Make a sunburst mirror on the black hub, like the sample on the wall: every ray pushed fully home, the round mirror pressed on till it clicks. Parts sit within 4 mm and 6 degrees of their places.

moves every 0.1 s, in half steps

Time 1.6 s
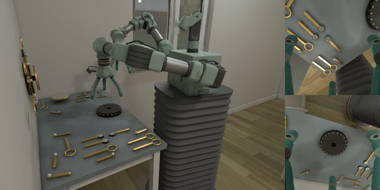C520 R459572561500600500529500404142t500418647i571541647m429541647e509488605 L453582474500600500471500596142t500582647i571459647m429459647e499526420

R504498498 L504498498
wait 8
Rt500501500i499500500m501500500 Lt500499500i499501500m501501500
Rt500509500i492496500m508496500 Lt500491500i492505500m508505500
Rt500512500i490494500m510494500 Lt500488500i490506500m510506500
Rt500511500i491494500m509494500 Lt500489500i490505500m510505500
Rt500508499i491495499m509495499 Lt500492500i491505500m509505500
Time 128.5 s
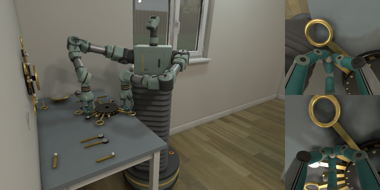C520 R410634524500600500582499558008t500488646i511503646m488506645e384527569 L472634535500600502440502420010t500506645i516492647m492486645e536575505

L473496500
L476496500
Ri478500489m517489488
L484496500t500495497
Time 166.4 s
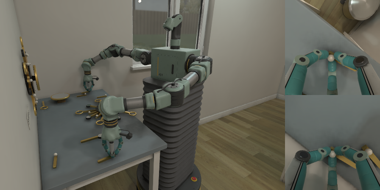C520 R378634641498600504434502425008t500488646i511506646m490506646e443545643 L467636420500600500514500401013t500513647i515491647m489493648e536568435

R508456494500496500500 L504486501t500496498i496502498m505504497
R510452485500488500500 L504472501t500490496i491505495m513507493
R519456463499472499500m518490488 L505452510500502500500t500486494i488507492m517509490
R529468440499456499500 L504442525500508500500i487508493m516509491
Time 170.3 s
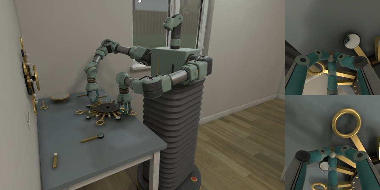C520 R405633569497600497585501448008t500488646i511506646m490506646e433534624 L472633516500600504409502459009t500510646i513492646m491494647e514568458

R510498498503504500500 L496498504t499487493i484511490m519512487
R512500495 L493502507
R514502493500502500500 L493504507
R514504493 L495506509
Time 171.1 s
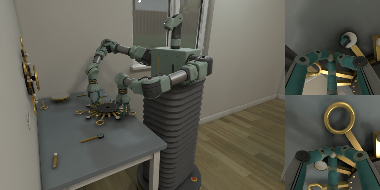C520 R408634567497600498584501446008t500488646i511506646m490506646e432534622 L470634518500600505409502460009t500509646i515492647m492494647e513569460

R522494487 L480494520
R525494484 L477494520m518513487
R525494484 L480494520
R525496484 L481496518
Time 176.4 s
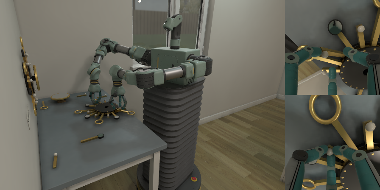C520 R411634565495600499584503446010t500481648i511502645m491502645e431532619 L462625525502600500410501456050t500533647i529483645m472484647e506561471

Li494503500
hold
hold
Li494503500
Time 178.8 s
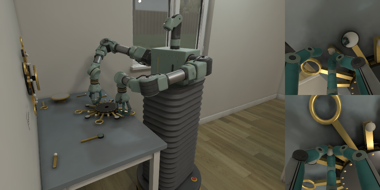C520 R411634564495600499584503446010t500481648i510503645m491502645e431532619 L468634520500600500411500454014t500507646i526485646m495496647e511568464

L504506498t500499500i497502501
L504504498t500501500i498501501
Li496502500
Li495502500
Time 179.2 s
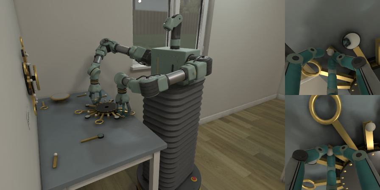C520 R411634564495600499584503446010t500481648i510503645m491502645e431532619 L469635520500600500412500453013t500509647i523487646m495496648e511569464

Li496502500
L503498500i496502500
Li496503500
Li496503500
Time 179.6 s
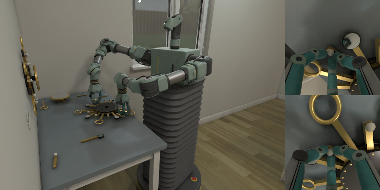C520 R411634564495600499584503446010t500481648i510503645m491502645e431532619 L469635520500600500412500453009t500509647i519489647m495496648e511569464

Li496503500
Rt500518492i482491488m519493487 Li496502500
R503496500 Li495502500
Lt500498499i497501499m504503498
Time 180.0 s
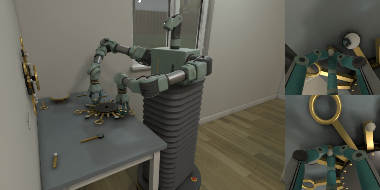C520 R411634564496600499584503446010t500482648i510503645m491502645e431532619 L469635520500600500412500453006t500509647i514491647m495496648e511569464

Lt500496498i497502497m506504496
Li497502497
Li498502499m506504497
Lm505504497
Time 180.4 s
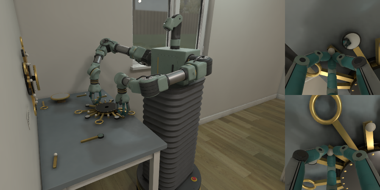C520 R411634564496600499584503446009t500482648i510503645m491502645e431532619 L469635520500600500412500453002t500509646i512493645m496497647e511569464

hold
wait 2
Rt500510496i490494494m511495493 Lt500498499i501500500m503503498
Rt500501500i499499500m501500500 Lt500506500i504498501m494498500
R506498500t500499500i501501500m499501500 Lt500514500i509495501m485492500
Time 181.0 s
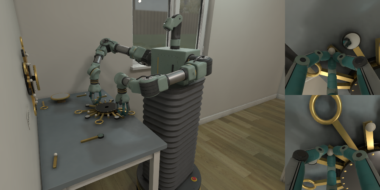C520 R411634564496600499584503446011t500481648i511503646m491503645e431532619 L469635520500600500412500453007t500511646i513492645m494496647e511569464

Rt500497500i503502500m497502500 Lt500517500i510494501m482490500
Rt500497499i504502500m496502500 Lt500512500
Rt500495498i507505500m492505500
R503496500t500489498i512509501m487509501
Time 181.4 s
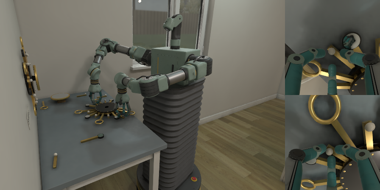C520 R411634564496600499584503446022t500476647i516507646m485506645e431532619 L469635520500600500412500453035t500526646i522487646m478487647e511569464

Rt500492499m488509501
Rt500497500
Ri503503500
hold
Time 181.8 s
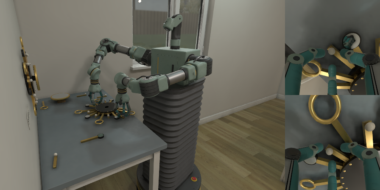C520 R411634564496600499584503446040t500470647i524513646m476513646e431532619 L469635520500600500412500453036t500526646i522487646m478487647e511569464

Ri501501500 L503496500
R503492500 L503494500
R503484500 L503488500
R502474504 L503482500
R498466511 L503476500
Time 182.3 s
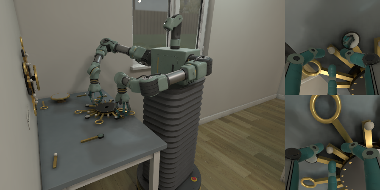C520 R411632564496600499584503446041t500471647i525514646m475514646e431531620 L469634520500600500412500453036t500526646i522487646m478487647e511568464

R486466528 L504472501499496501500
R469472553501502499500m500501500 L504466498499490501500
R452482578 L504466498500474500500
R441490597500502497500 L503472497500452500500
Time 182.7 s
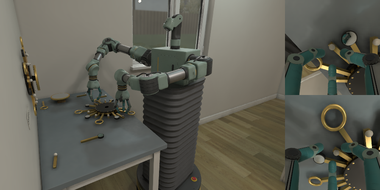C520 R407628571496600499584503446041t500471647i525514646m475514646e435532627 L469629520499600500414499449036t500526646i522487646m478487647e510565463

R437494607500502497500 L504482496500426500500
R435496610 L505490494500408500500
R435496613501504499500 L505496491500398500500
R435496613 L505496491501394501500
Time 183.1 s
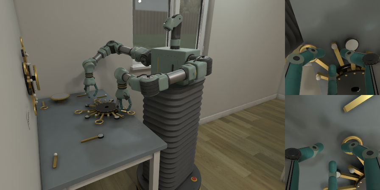C520 R395628589498600498583501445041t500471647i525514646m475515646e440537637 L469627519500600500447500416036t500526646i522487646m478487647e511568463

R433496615504504498500 L504498493501392501500
R433496615 L505498494500392500500e504526504
R435498613503502497500 L505500494500392500500e503518503
R439500609501502499500 L504500493500396500500e501508501
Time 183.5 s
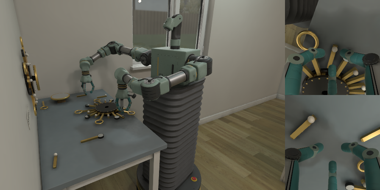C520 R383628608499600499582500443041t500471647i525514646m475515646e441539639 L469627518500600500506500400036t500526646i522487646m478487647e513572462

R446504594501502499500 L504506496500408500500e503510500
R462510573 L504512496500430500500
R479514545 L503518497500456500500
R493514523 L503518497500478500500
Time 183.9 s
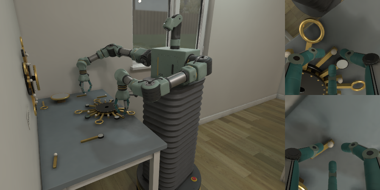C520 R375630621501600499582499442041t500471647i525514646m475515646e439544637 L469629517500600500549500413036t500526646i522487646m478487647e513575462

R501510508 L504512498
hold
L504502501
hold
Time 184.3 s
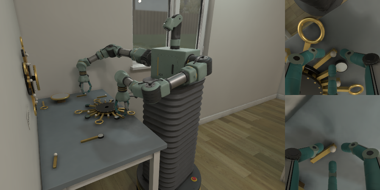C520 R374632622500600500582500442041t500471647i525514646m475515646e438545636 L469631517500600500552500414036t500526646i522487646m478487647e514576462

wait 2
L503496500
hold
R508492499
R511492499 L503496500
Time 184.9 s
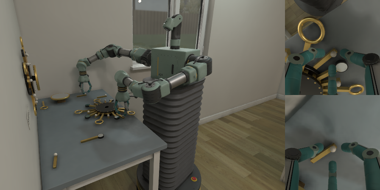C520 R374632622500600500582500442041t500471647i525514646m475515646e438545636 L469631517500600500552500414036t500526646i522487646m478487647e514576462

L503496500
hold
hold
L503498500m501501499
L503510497t500496500i496502500m505503499
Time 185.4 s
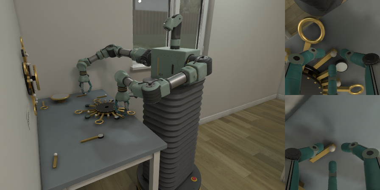C520 R375632622500600500582500442041t500471647i525514646m475515646e439545637 L469631517500600500552500414036t500526646i522487646m478487646e514576462

L501522496m504503500
L501530496t500496500
L500526497t500496500i496502500m503502500
Lt500496500i496502500m504502500
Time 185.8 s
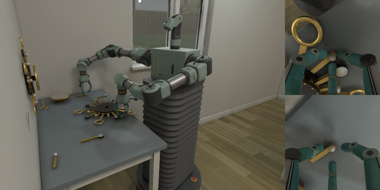C520 R375632622500600500582500442041t500471647i525514646m475515646e439545637 L469636516500600500552500414025t500520646i518489646m483490646e514579462

L503506500t500496500i496502500m504502500
Lt500496500i496502500m504502500
Lt500496500i496503500m504503500
Lt500496500i496503500m504503500
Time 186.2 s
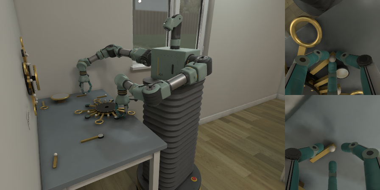C520 R375632622500600500582500442041t500471647i525514646m475515646e439545637 L469636516500600500552500414015t500515646i513492646m487493647e515579463

L503496500t500496500i496503500m504503500
L506490502500494500500t500496500i498501500m505503500
L509482508500486500500t500497498i495503497m505503497
L512476511500482500500t500492495i488507492m512507492
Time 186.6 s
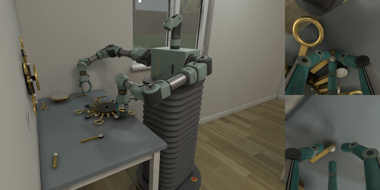C520 R375632622500600500582500442041t500471647i525514646m475515646e439545636 L470635517500600500555500417011t500514647i512493647m489494647e515579463

L512474513500480500500t500487492i482511488m518510487
L510482509500486500500t500486492i482510488m518510487
Li483509489m518510488
L504496501t500487493
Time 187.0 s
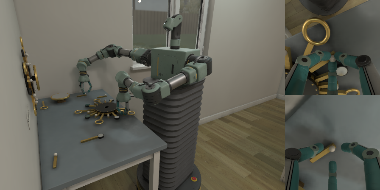C520 R375632622500600500582500442041t500471647i525514646m475515646e439545636 L471633518500600500561500421009t500513645i511494645m490494646e514578463

hold
hold
L500496500502492504500
L499496501503484508500
L496498502505484507500
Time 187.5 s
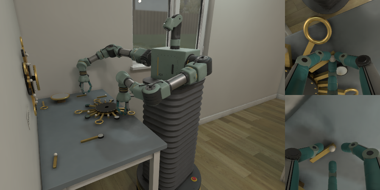C520 R375632622500600500582500442041t500471647i525514646m475515646e439545636 L470632519498600501565502424009t500513645i511494645m490494646e514579463

L496500504502490504500
L495502506
L492504509
L493504507
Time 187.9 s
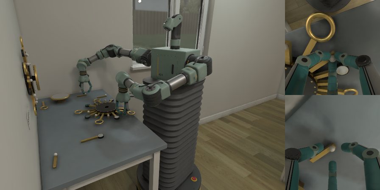C520 R375632622500600500582500442041t500471647i525514646m475515646e439545636 L469633520497600501567503426009t500513645i511494645m490494646e514580464

L493504507
L495502506
L492498509
L488496511
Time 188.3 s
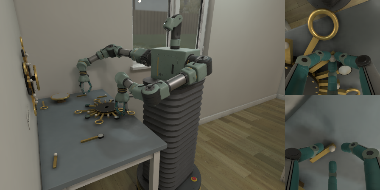C520 R375632622500600500582500442041t500471647i525514646m475515646e439545636 L467634521497600501567503426009t500513645i511494645m490494646e514581465

L484494515
R507494501 L480494517
L480496520
L483496517
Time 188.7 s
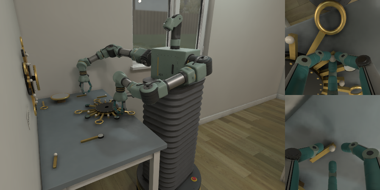C520 R375632622500600500582500442041t500471647i525514646m475515646e439545636 L464633523497600501567503426009t500513645i511494645m490495646e512580469

L488496513
L493496507
hold
hold
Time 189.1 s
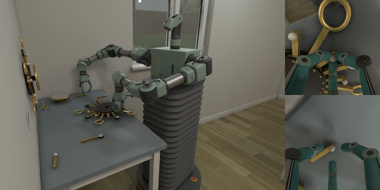C520 R375632622500600500582500442041t500471647i525514646m475515646e439545637 L462633525497600501567503426009t500513646i511494645m490495646e510579471

Li483508490
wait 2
Lt500493497i491504496m509505495
Lt500499500i499500500m501500500
Lt500501500i501499500m499499500
Lt500502500i502499500m497499500
Lt500503499i503498499m497498499
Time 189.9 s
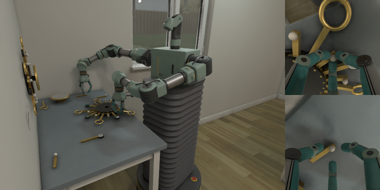C520 R375632622500600500582500442041t500471647i525514646m475515646e439545637 L462633525497600501567503426013t500516646i513494646m488494646e510579471

Lt500508500i507496500m491495500
Lt500518499i514491500m485491500
Lt500520500i517489501m482489501
Lt500514501i514491501
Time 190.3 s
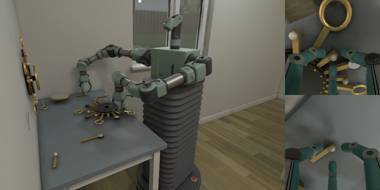C520 R375632622500600500582500442041t500471647i525514646m475515646e439545637 L462633525497600501567503426043t500532646i524486646m475486646e510579471

Lt500506501
Lm496497500
Li504498500m496498500
Lm496498500
Li504498500
L503492500m496498501
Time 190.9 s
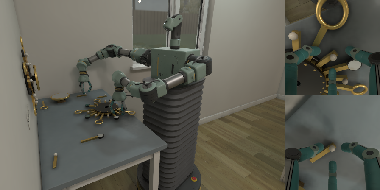C520 R375632622500600500582500442041t500471647i525514646m475515646e439545637 L462633525497600501567503426058t500538647i531482646m469482646e510579471

L503486500i504498501m496498501
L501476496i504498501
L501466487500502500500i501499501m501500500
L492466461500506500500i499501500
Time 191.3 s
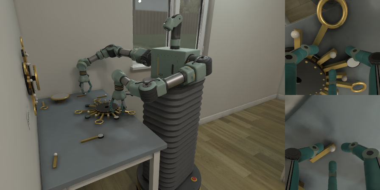C520 R374632622500600500582500442041t500471647i525514646m475515646e439545637 L462630524497600501567503426063t500538647i535480647m465480647e510577470

L483472426500512500500i498501500
L472484393499518499500m501501500e517462448
L465490370499522499500e521460443
L463496361499524499500
